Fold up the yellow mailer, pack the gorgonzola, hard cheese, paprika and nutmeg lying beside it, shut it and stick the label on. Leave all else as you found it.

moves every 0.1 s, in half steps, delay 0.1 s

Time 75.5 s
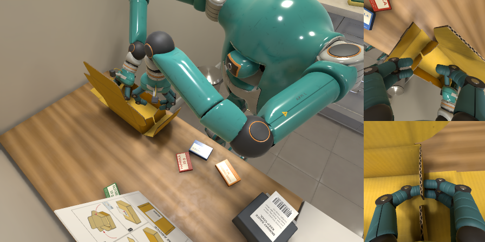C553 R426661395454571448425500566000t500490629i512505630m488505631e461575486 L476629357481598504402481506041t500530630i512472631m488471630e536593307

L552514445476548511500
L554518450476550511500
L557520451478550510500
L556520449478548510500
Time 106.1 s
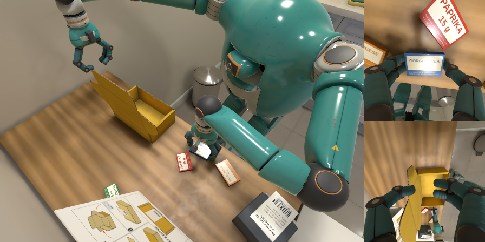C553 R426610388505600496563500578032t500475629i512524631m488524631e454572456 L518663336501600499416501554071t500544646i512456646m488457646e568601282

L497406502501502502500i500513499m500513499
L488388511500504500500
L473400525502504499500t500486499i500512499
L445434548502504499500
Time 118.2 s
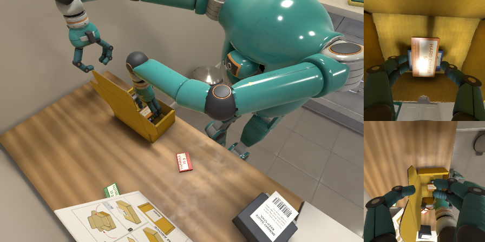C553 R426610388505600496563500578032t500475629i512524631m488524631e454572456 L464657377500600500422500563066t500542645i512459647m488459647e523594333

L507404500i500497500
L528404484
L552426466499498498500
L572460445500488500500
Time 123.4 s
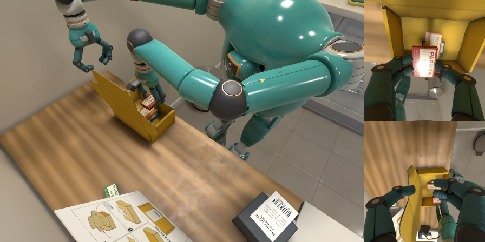C553 R426610388505600496563500578032t500475629i512524631m488524631e454572456 L468639376501600500422501562043t500530645i512470646m488470646e525585326

L479568503
L491550496
L497536495
L499526498
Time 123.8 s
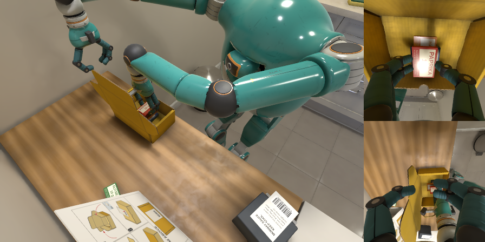C553 R426610388505600496563500578032t500475629i512524631m488524631e454572456 L464653377501600500422500563043t500530645i512470646m488470646e523592333

L500516500
hold
hold
hold
Lt500494499i500505499m500505499
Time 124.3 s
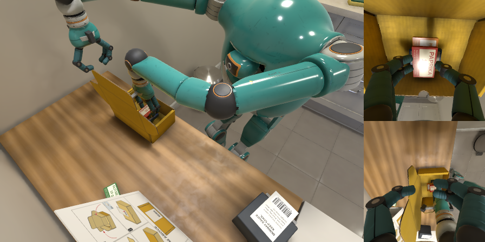C553 R426610388505600496563500578032t500475629i512524631m488524631e454572456 L464655377500600500422500562043t500530645i512470646m488470646e523593333

Lt500501500i500501500m500501500
Lt500501500i500498500m500498500
Lt500502500i500497500m500497500
Lt500503500i500496500m500496500
Lt500508500i500492500m500492500
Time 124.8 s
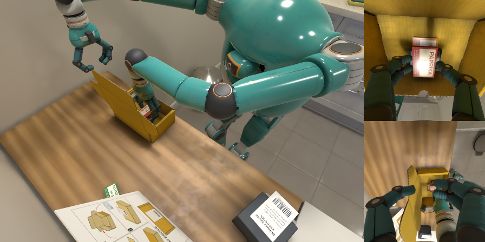C553 R426610388505600496563500578032t500475629i512524631m488524631e454572456 L464655377500600500422500562048t500533645i512468646m488468646e523593333

Lt500508500
hold
hold
hold
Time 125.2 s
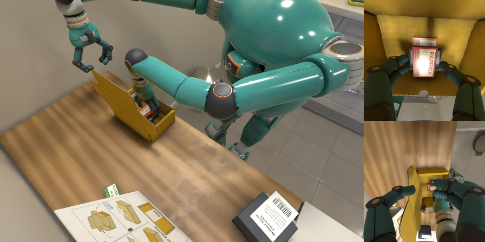C553 R426610388505600496563500578032t500475629i512524631m488524631e454572456 L464655377500600500422500562063t500541645i512460646m488461646e523593333

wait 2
L500494500
L500486500
L501466502
L502438503
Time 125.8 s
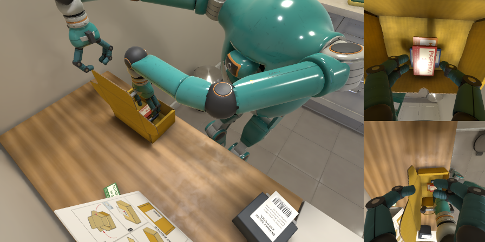C553 R426610388505600496563500578032t500475629i512524631m488524631e454572456 L464653377500600500422500562063t500541645i512460646m488461646e523593333

L508420502
L517420502
L534428503
L552440502
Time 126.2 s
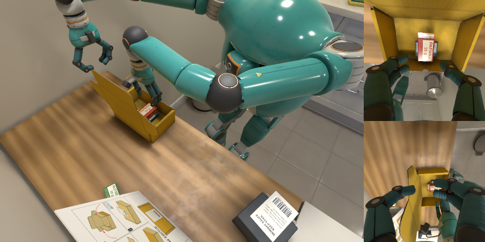C553 R426610388505600496563500578032t500475629i512524631m488524631e454572456 L467636378500600500422500562063t500541645i512460646m488461646e523584331

L549460502
L523482500
hold
hold
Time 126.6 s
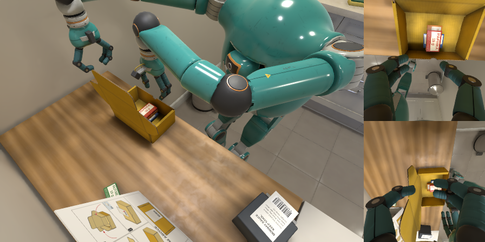C553 R426610388505600496563500578032t500475629i512524631m488524631e454572456 L474629378500600500422500562063t500541645i512460646m488461646e525580325

hold
hold
L502500499
R503500494 L505500497 B501500498
R507500489500498500500 L508500493500498500500 B502499495
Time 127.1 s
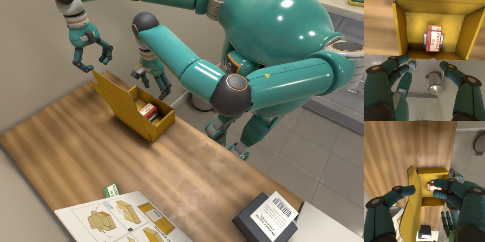C553 R426610388505600496563500578032t500475629i512524631m488524631e454572456 L474629378500600500422500563063t500541645i512460646m488461646e525580325

R512500481500496500500 L512500489500496500500 B504498491
R516500475500494500500 L518502483500494500500 B505497487
R519502468500494500500 L522502478500494500500 B507496484
R523502464500492500500 L526500476500494500500 B508496483
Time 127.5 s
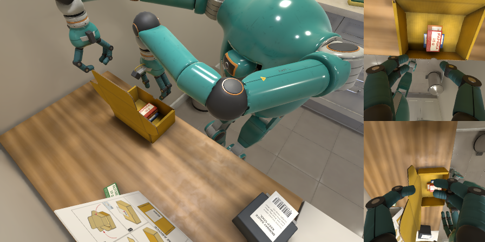C553 R426610388505600496563500578032t500475629i512524631m488524631e453572456 L475629378500600500422500562063t500541645i512460646m488461646e523580323

R525500460499492498500 L526500473500492500500 B508496481
R527500459499492498500 L530500471500492500500 B508495479
R529498458500492500500 L531500473499492498500 B509495479
R527500459500492500500 L529500474499492498500 B509495479
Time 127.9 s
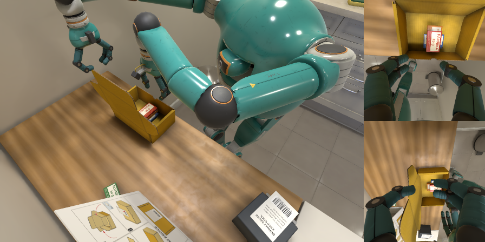C553 R426610388506600496563500578032t500475629i512524631m488524631e451573457 L475629378500600500422500563063t500541645i512460646m488461646e515581317

R525502460500492500500 L528500472500492500500 B509495480
R525500463500492500500 L527500475500492500500 B508496481
R523498468500494500500 L525500479500494500500 B507497483
R520500475500496500500 L520500482500494500500 B506497486
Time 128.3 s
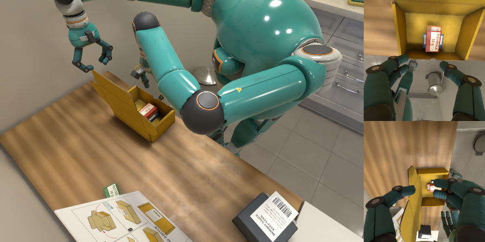C553 R426610388506600496563500578032t500475629i512524631m488524631e450573457 L474629378500600500422500563063t500541645i512460646m488461646e510582314

R514500480500496500500 L514500485 B504497490
R506500487 L509500492501498497500 B503498493
R503500494500498500500
R502500496 L502500499
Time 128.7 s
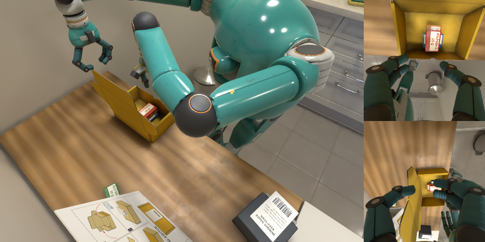C553 R426610389506600496563500577032t500475629i512524631m488524631e449573458 L474629379500600500422500563063t500541645i512460646m488461646e506582313

hold
L502500499
hold
hold
L510470465500514500500t500501500i500499500m500498500e518470471
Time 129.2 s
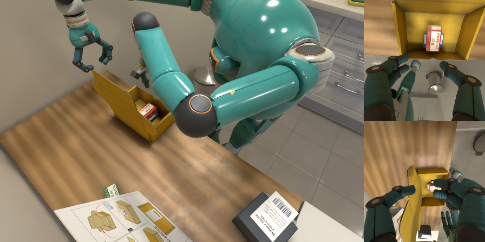C553 R426610389506600496563500578032t500475629i512524631m488524631e449573458 L474629378501600500422500563063t500541645i512460646m488461646e506582313

L519438429500528500500e541442442
L523426415500540500500e551442436
L522434418500550500500e553444444
L513446414500556500500e556458445
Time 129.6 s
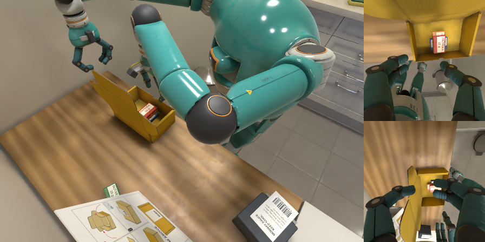C553 R426610389506600496563500578032t500475629i512524631m488524631e449573458 L478617364500600500439500580065t500541645i512460646m488459646e517570299

L504458406499556498500e554476450
L492472398499556498500e558478453
L484484396500558500500e553486460
L481492395498558501500
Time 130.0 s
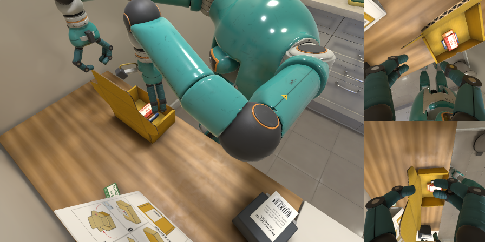C553 R426610389506600496563500578032t500475629i512524631m488524631e449573458 L478609346500600501473500596065t500542645i512460646m488459646e526566291

L476498398498556501500
L464520410500556500500
L453544423500556500500
L445562437498556501500
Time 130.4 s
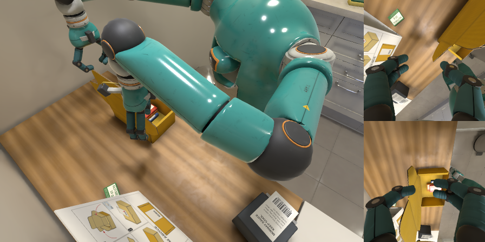C553 R426610389506600496563500578032t500475629i512524631m488524631e449573458 L473609324500600501515499599065t500542645i512460646m488459646e534568285

L441572446498558501500
L442574450498558501500
L442574450499556503500
L440574451499556503500
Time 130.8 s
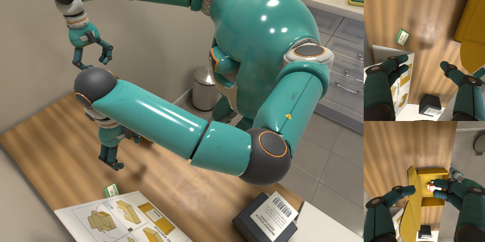C553 R426610389506600496563500578032t500475629i512524631m488524631e449573458 L461624311501600501555499583065t500542645i512460646m488459646e529577287

L440576451499556503500
L438578452499546503500
L441572453498534501500
L462546471498520501500
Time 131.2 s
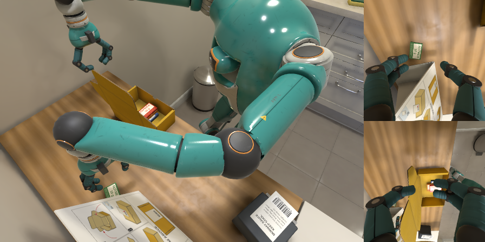C553 R426610389506600496563500578032t500475629i512524631m488524631e449573458 L448641299501600501583499556065t500542645i512460646m488459646e521585293

hold
hold
hold
hold
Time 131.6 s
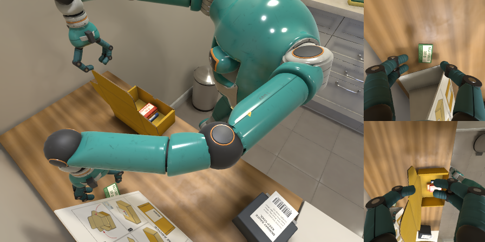C553 R426610389506600496563500578032t500475629i512524631m488524631e449572458 L443646296500600501587499549065t500542645i512460646m488459646e517587298

hold
L504528500500498500500m500501500
L508556498
L508566498498498501500
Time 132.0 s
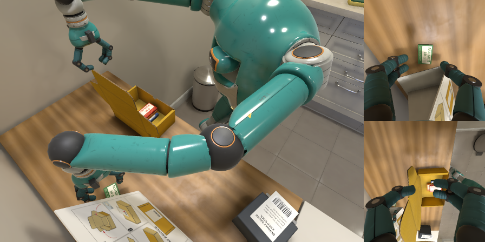C553 R426610389506600496563500578032t500475629i512524631m488524631e449572458 L444651295501600500587499549065t500542645i512460646m488459646e517588297

L503560498498498501500t500496500i500504500m500504500
L500548500t500488500i500512500m500512500
L499534503t500488500
L500516500t500488500i500512500m500512500
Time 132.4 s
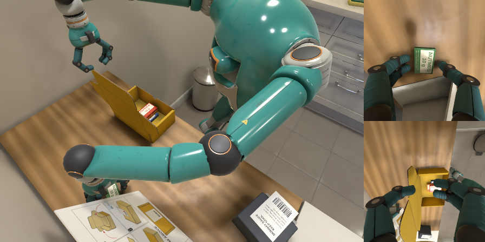C553 R426610389506600496563500578032t500475629i512524631m488524631e449573458 L444663295500600500587500550052t500535645i512466646m488466646e518595298

L502506499t500499500i500501500m500501500
Lt500493499i500504500m500504500
Lt500488497i500507498m500507498
Lt500486496i500509498m500509498
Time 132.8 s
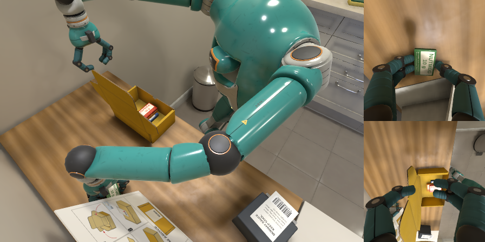C553 R426610389506600496563500578032t500475629i512524631m488524631e449573458 L444663295500600500587500550040t500529645i512472646m488472646e518595298

Li500510498m500510498
Lt500488497
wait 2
L506456503
L512408509500496500500
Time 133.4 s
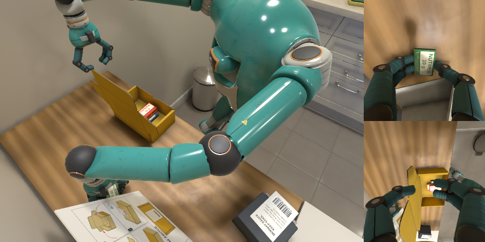C553 R426610389506600496563500578032t500475629i512524631m488524631e449573458 L445663295500600500587500550037t500527645i512473646m488473646e519594297

L525390523501482502500
L541406539502466499500
L547414547502454499500
L550418547502446499500
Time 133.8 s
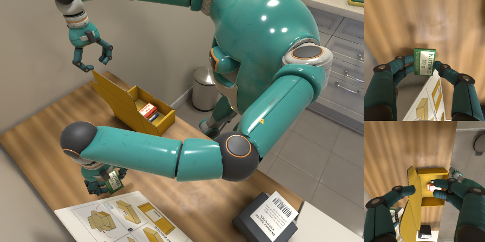C553 R426610389506600496563500578032t500475629i512524631m488524631e449573458 L450643300499600500579501561037t500527645i512473646m488473646e524586291

L553418548502444499500
L552420551501444497500
L552420551501444497500
L552422551502444499500e518456492
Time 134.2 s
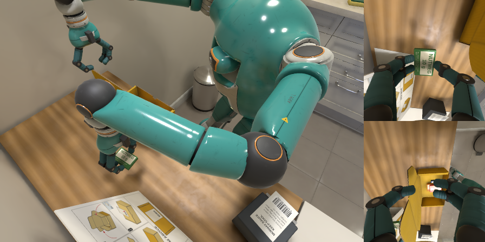C553 R426610389506600496563500578032t500475629i512524631m488524631e449573458 L461625311499600500548501588037t500527645i512473646m488473646e530577286

L551424553502444499500e514456497
L551432561502442499500e506460503
L547452577502442499500e495464512
L543480591501444497500
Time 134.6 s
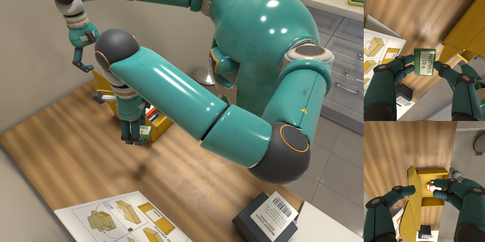C553 R426610389506600496563500578032t500475629i512524631m488524631e449573458 L472609323499600500507500600037t500527645i512473646m488473646e534568285

L538496598502444499500
L534506600502444499500
L528512601502444499500
L520522599502444499500
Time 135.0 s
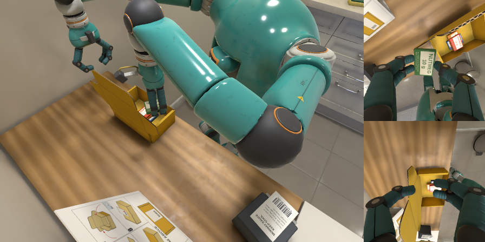C553 R426610389506600496563500578032t500475629i512524631m488524631e449573458 L481607344499600500465500594037t500527645i512473646m488473646e529564289

L499540591502444499500
L476558578502446499500
L460570571500458500500
L451576567501474502500
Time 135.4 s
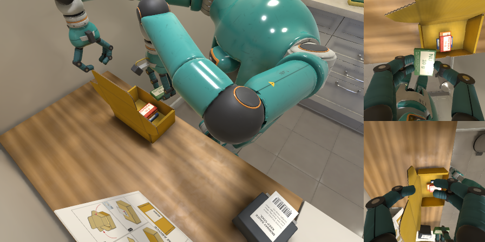C553 R426610389506600496563500578032t500475629i512524631m488524631e449573458 L481615364500600500430500571037t500527645i512473646m488473646e517565300

L443580558501488502500
L438586545
L447590524
L459590505e487546517
